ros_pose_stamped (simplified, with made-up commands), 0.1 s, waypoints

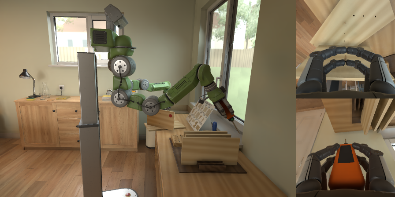R 582 -419 1115, 54 -20 -82, 34 94 0, 28, tips 18 -21 144, 18 23 145, -18 27 146, -18 -24 145. L 549 406 896, -10 -9 -99, 69 -72 0, 0, tips 18 8 130, 18 -5 130, -18 -8 131, -18 8 131. Base. Camera -29 -1131 1362, 25 95 -20, 97 -26 1
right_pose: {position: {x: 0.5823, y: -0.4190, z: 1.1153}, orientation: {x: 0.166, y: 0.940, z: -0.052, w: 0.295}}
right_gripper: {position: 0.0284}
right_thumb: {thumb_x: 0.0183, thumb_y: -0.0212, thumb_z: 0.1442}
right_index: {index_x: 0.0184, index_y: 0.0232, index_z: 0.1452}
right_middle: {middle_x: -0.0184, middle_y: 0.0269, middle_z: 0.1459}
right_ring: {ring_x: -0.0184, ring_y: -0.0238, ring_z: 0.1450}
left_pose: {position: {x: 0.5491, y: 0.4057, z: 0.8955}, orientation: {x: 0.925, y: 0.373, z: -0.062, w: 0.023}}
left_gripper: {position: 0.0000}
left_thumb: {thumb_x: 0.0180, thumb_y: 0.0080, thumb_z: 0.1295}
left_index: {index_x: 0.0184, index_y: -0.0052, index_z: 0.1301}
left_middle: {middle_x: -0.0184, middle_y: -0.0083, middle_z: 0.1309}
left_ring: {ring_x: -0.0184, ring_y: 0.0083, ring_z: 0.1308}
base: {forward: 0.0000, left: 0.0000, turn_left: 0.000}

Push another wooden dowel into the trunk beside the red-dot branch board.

right_pose: {position: {x: 0.5820, y: -0.4190, z: 1.1162}, orientation: {x: 0.166, y: 0.939, z: -0.051, w: 0.295}}
right_gripper: {position: 0.0137}
right_thumb: {thumb_x: 0.0177, thumb_y: 0.0136, thumb_z: 0.1252}
right_index: {index_x: 0.0224, index_y: -0.0258, index_z: 0.1132}
right_middle: {middle_x: -0.0134, middle_y: -0.0251, middle_z: 0.1149}
right_ring: {ring_x: -0.0144, ring_y: 0.0252, ring_z: 0.1140}
left_pose: {position: {x: 0.5490, y: 0.4052, z: 0.8174}, orientation: {x: 0.929, y: 0.364, z: -0.058, w: 0.023}}
left_thumb: {thumb_x: 0.0181, thumb_y: 0.0074, thumb_z: 0.1296}
left_index: {index_x: 0.0184, index_y: -0.0035, index_z: 0.1293}
left_middle: {middle_x: -0.0184, middle_y: -0.0041, middle_z: 0.1285}
left_ring: {ring_x: -0.0184, ring_y: 0.0043, ring_z: 0.1287}
base: {forward: -0.0003, left: 0.0001, turn_left: 0.000}
